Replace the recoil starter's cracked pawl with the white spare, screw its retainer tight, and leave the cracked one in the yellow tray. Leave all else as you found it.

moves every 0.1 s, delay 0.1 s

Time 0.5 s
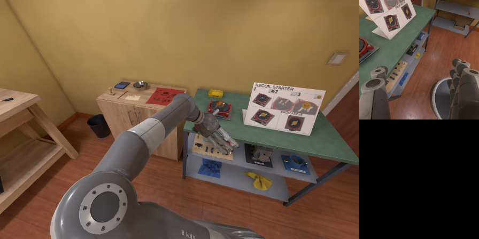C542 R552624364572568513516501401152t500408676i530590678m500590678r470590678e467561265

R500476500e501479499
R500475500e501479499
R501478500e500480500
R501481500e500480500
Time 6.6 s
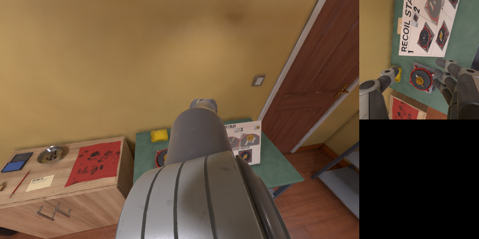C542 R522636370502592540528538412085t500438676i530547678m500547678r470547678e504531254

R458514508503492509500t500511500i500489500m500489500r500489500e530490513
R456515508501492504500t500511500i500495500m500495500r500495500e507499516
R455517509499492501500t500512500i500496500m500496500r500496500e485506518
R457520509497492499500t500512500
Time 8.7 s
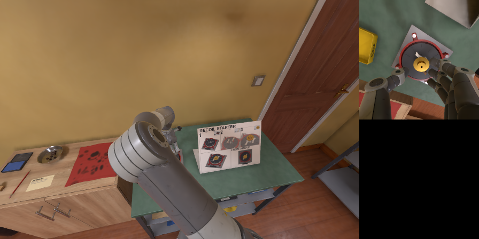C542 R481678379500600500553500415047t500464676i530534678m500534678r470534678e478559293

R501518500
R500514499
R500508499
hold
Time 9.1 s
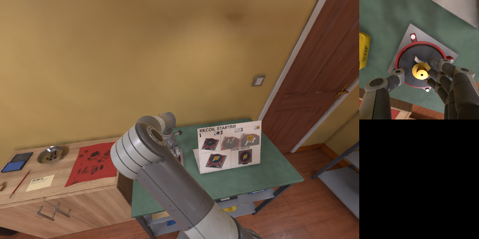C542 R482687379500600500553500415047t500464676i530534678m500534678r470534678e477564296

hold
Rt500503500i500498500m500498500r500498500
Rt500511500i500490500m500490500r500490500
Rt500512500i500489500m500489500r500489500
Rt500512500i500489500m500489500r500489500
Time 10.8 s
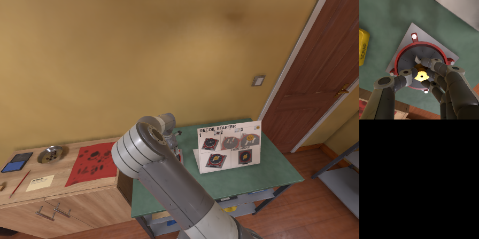C542 R482687379500600500559500419019t500485673i530512675m500527678r470517676e477563297

R497499500500477500500t500513495i500498500m500482495
R496499500500472500500
R496499499500468500500
R496499498500463501500m500480494
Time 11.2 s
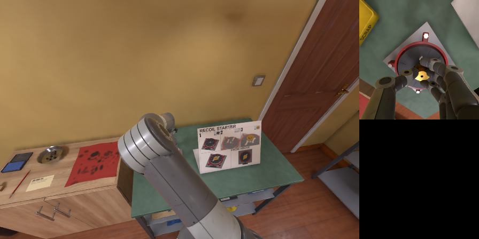C542 R481687379500600500583499445017t500487673i530510675m500528679r470514676e481561299

R496500498500458501500
R496500497500453501500
R496500496500448500500t500513495i500499500m500479494r500495499
R497500495500446500500
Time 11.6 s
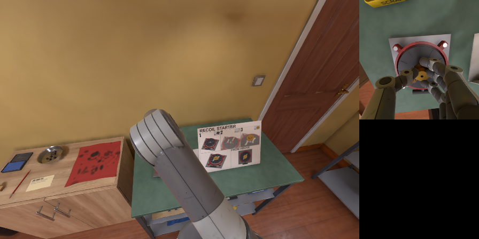C542 R479687378500600500600500506017t500487673i530509675m500527679r470515676e488557301

R498499494500446501500
R499500494500446501500
R501500494500446501500
R502500495499447500500
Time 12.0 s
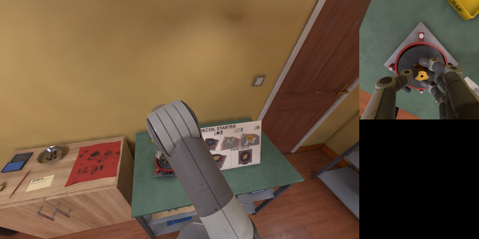C542 R478687376500600501562499579017t500487673i530508675m500527679r470515677e497552304

R503500495499446500500
R504500496500446500500
R504500497500447500500t500512495m500480494
R505500498499446500500e518497507
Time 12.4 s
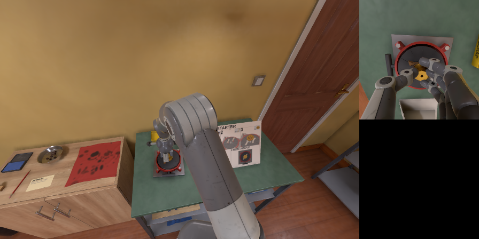C542 R479687374500600501482500598017t500486674i530508675m500527679r470514677e506549307

R506500499499446500500r500496499e518498507
R506500500500446500500t500512495i500501500e519499508
R506500501500446500500t500511495e519500509
R505500502499447500500m500481494
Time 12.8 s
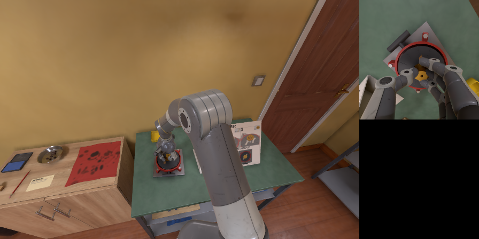C542 R481687373500600501415500552017t500486674i530508675m500527679r470514677e514548311

R505500503499447500500
R504500504500446500500
R503500505500446500500
R502500506500446500500
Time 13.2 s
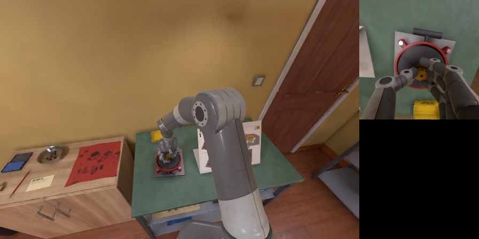C542 R483687374500600500404500471017t500486674i530509675m500527679r470514677e523549315

R501500506500446500500
R499500506500446500500
R498500506500447500500
R498500504500456501500
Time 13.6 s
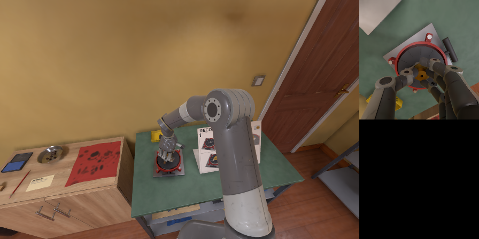C542 R484687377500600500458500409017t500486674i530509675m500527679r470514677e531552320

R498500503500469501500
R498500502500483500500
R499500501500494500500
hold
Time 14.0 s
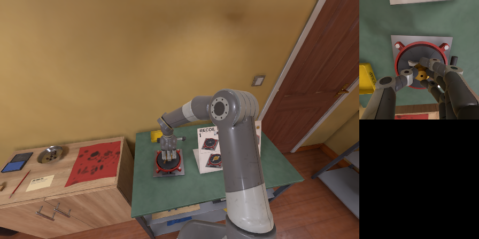C542 R483687378500600499507499400017t500486674i530509675m500527679r470514677e535554323

hold
R500500500501503500500t500507497m500488496r500498499
R500500500501506500500t500501500m500498500r500499500
R500500499500509500500t500499500i500501500m500501500r500501500
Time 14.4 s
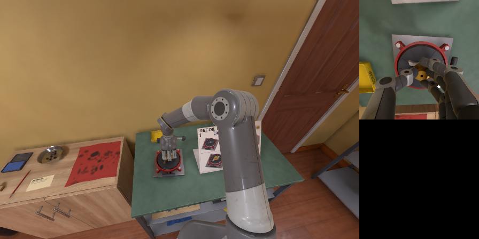C542 R483687378500600500507500400018t500486674i530509675m500527679r470515677e535554322

R501500499500513500500t500497500i500503500m500502500r500502500
R501501498500520500500t500496499i500505500m500503499r500503499e491496495
R501501497500527500500t500492500i500509501m500505499r500507500
R501500496500538500500t500484501i500515502m500509498r500513500
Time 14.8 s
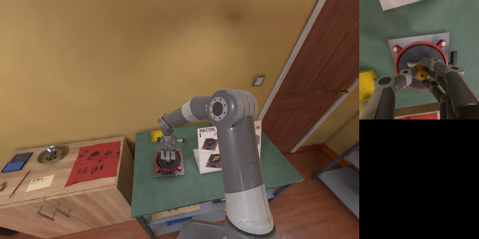C542 R483687377500600500480500402025t500482674i530513675m500531679r470518677e532552320

R501500495500548500500t500486502i500514503m500506499r500512501
R500500495500552500500t500491501i500511502m500500499r500507500
R499499495500553500500t500496501m500495500
R498500496499553500500m500494500
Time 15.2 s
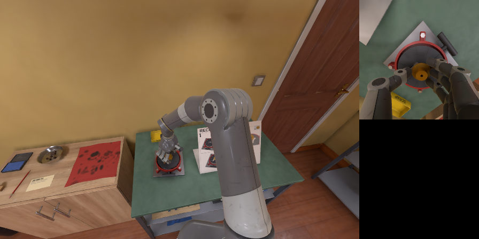C542 R483687375500600500419500441043t500469675i530528678m500536678r470530678e525550316

R497500497499554500500
R496500499500555500500
R496499500500555500500m500499500
R497499500500554500500i500501500m500499500
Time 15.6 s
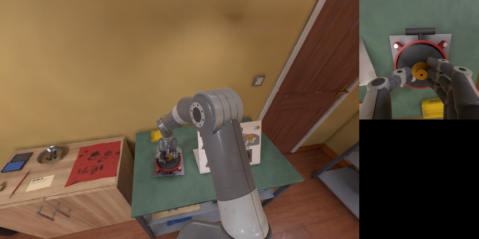C542 R482687374500600500401500511040t500468676i530529678m500531678r470530678e519549314

R498500501500554500500e478500491
R498501501500555500500
R498500500500555500500
R500500500500554500500
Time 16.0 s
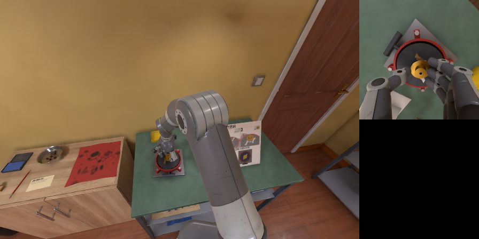C542 R481687375500600500444500583039t500468676i530530678m500530678r470530678e510549310

R500500501500554500500
R498500501500554500500
R498500500500555500500
R499500500500555500500
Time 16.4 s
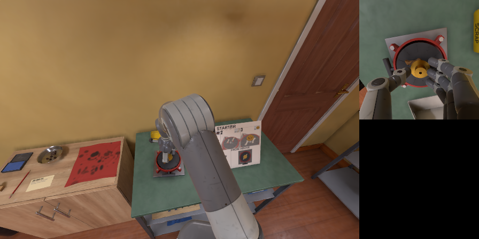C542 R481687375500600500525500597039t500468676i530530678m500530678r470530678e502550306

R499500501500554500500
R498500502500554500500
R499500502499554500500
R500500502500555500500
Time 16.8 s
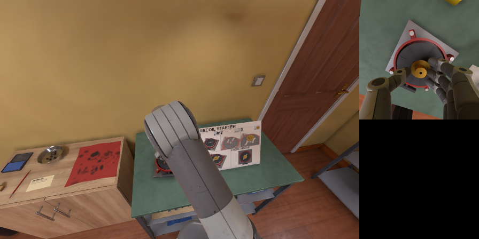C542 R480687376500600500590500544039t500468676i530530678m500530678r470530678e494553302

R501500501500555499500e475512488
R501500501500554499500
R500500502500553500500
R501500502500544500500
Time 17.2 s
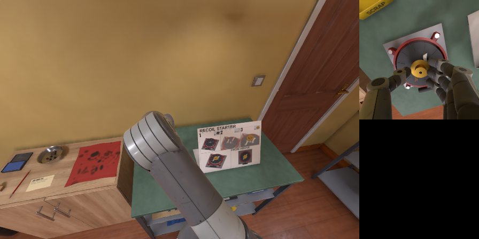C542 R480687376500600500592500461039t500468676i530530678m500530678r470530678e483558298

R501500501500532500500
R501500500500518500500
R500500500
hold
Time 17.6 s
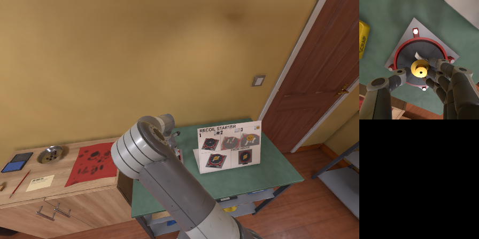C542 R480687377499600500560500420039t500468676i530530678m500530678r470530678e478562295

hold
R500500500500498500500t500507500i500494500m500493500r500494500
R501500500500497500500t500512500i500489500m500488500r500489500
R501500500500496500500t500512500i500489500m500492500r500489500
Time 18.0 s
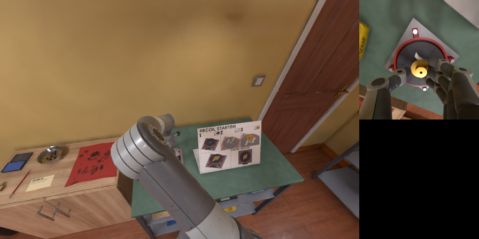C542 R480687377500600500562500421034t500471676i530527678m500528678r470527678e478562295

R500500500500495500500t500500499i500501500m500499499r500501500
R499500501500491500500t500502498i500502499m500497498r500503499
R499500501500484500500t500508496i500500499m500493497r500500499
R500500500501468500500t500513495i500495498m500490497r500495498
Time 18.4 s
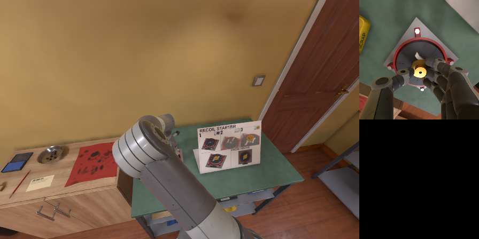C542 R480687377500600500568500427028t500476675i530523678m500527678r470523677e479561296

R500499499501454500500
R500499499500448500500t500512496i500494499m500487497r500494499
R500499499500447500500m500486497
R501499499500447501500t500512496
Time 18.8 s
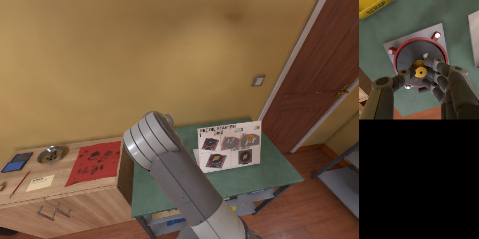C542 R480687376500600500598500481024t500480674i530518676m500527678r470518676e486556299

R501499499500447501500t500512496i500497500m500484496r500497500
R501499500500447500500
R501499500500447500500m500483496
R501500500500448501500t500513495i500498500r500498500
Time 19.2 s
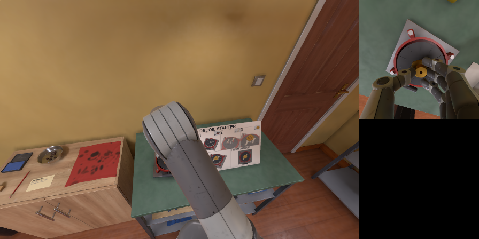C542 R480687375501600500581500559024t500480674i530515676m500527679r470515676e495552303

R501500501500447501500
R501499501500447501500
R501500501500447500500
R501500501500447500500e516499508
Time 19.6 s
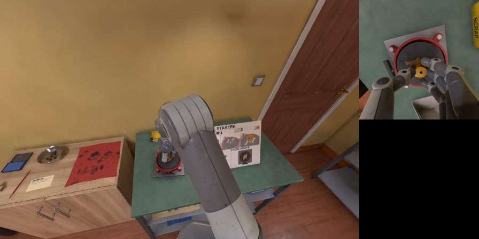C542 R481687375500600500512500599024t500480675i530513676m500527679r470513676e504550307

R500500501499447500500
R500500501499448500500
R500500501499448501500
R499500501499447500500
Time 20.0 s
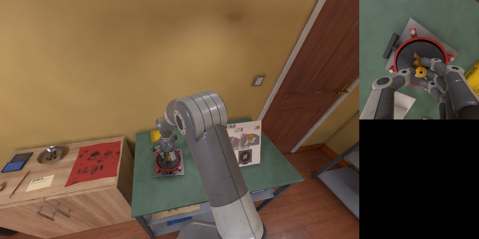C542 R482687375500600501436500577024t500480675i530513676m500527679r470513676e512549310

R499500501500447500500t500515495m500482495
R499500501500447500500
R499500501499447500500
R498500501499447500500
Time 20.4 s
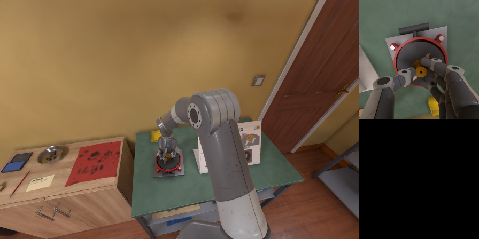C542 R482687376500600501400500505023t500480675i530513676m500527679r470513676e520549314

R498500500500448500500
R498500500500448500500e511503507
R498500500500447500500
R498500499500447500500
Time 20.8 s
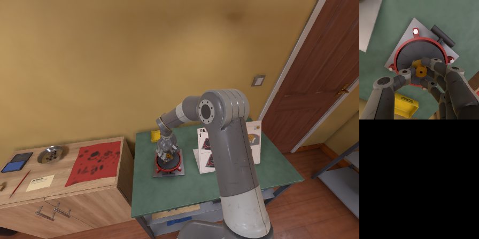C542 R481687377500600500428500430023t500480675i530513676m500527679r470513676e526551318

R499500499500450500500
R499500499500460500500t500513495
R500500499500472500500
R500500499500485500500
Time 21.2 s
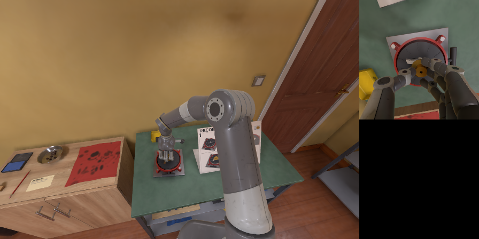C542 R481687377500600500494500400023t500480675i530513676m500527680r470513676e532554322

R501500499
hold
hold
R501500499500502500500t500506498m500491498
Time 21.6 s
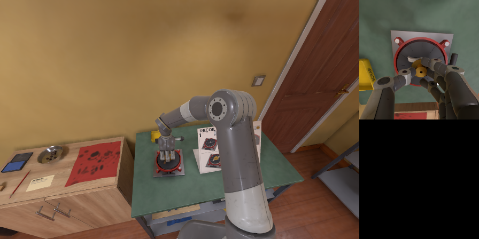C542 R481687377500600500508500400023t500480675i530513676m500527680r470513676e534554322

R501500499500505500500t500500499m500499500
R502500499500509500500t500499500i500502500m500501500r500502500
R502501499500513499500t500498500i500503500m500503500r500503500
R501500500500520500500t500497500i500505500m500504500r500505500
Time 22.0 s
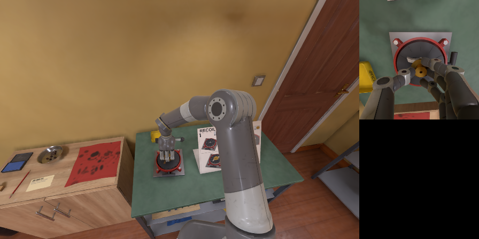C542 R481687377500600500500500400026t500479675i530513676m500528680r470513676e533554322

R500500500500528500500t500491500i500511501m500507499r500511501
R501500499500539500500t500490500i500513502m500505499r500512502
R501500499500549500500i500511502m500501499r500511502
R501499499500554500500i500507501m500497499
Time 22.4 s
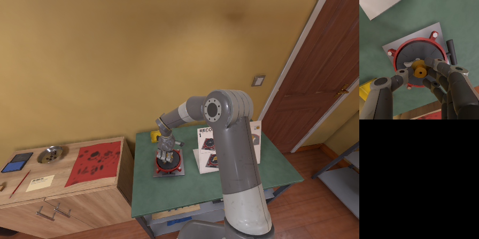C542 R481687377500600500457500410038t500472676i530523677m500534679r470523677e530553320

R502500498500555499500
R501500498500555499500r500502500
R500500498500554500500e481496489
R501500498500554500500m500499500
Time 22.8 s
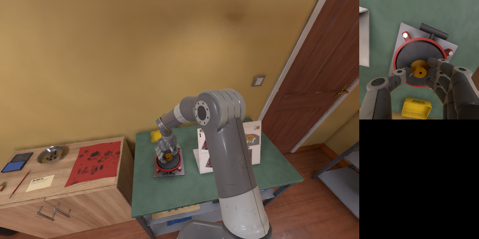C542 R482687376500600500404500473040t500468676i530529678m500531678r470529678e523550316

R500499498500554500500
R499499498500555500500
R499500498500555500500
R499500499500554500500
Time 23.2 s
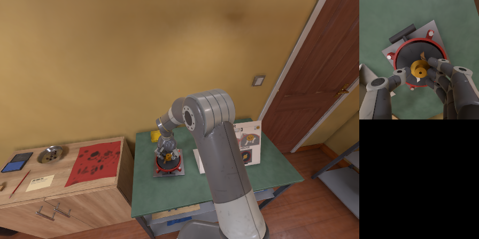C542 R482687375500600500416500555039t500468676i530530678m500530678r470530678e515549312

R499500499500554500500
R498500499500554500500
R498500500500554500500
R498500501500554500500
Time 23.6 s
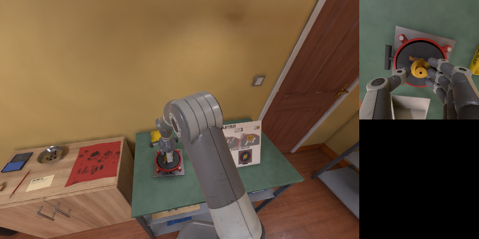C542 R481687375500600500486500599039t500468676i530530678m500530678r470530678e507549308

R498500500500554500500
R499500500500555500500e477506489
R499500501500555500500
R498500502500554499500
